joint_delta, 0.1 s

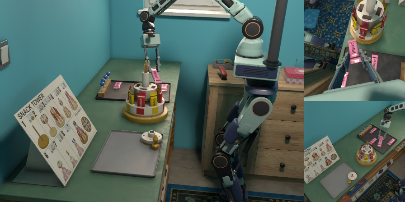R joints 0 45 2 88 25 64 43, 518 125 940, -25 39 -88, 82 57 2, 35. Torso joints 397. Base. Camera 78 1913 1518, 22 -90 -39, -97 -25 2

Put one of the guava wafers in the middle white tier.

R396404480564408461538497 B500500500
